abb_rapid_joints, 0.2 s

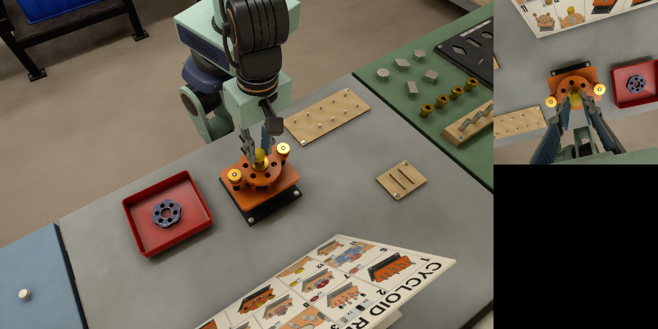R joints 66 17 28 124 -12 41 -14, 320 -251 163, 0 -1 -100, -26 -97 1, 26. Torso joints 422. Base. Camera 566 -515 682, -39 36 -85, 73 69 -4
MoveAbsJ [65.7,16.8,28.0,124.1,-12.2,41.3,-14.4], vmax, fine, tool0;
g_MoveTo 25.8;
Set_torso [422.0];
Set_base [0.0,0.0,0.0];

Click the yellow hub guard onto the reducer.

MoveAbsJ [65.7,16.8,28.0,124.1,-12.2,41.2,-14.4], vmax, fine, tool0;
g_MoveTo 0.2;
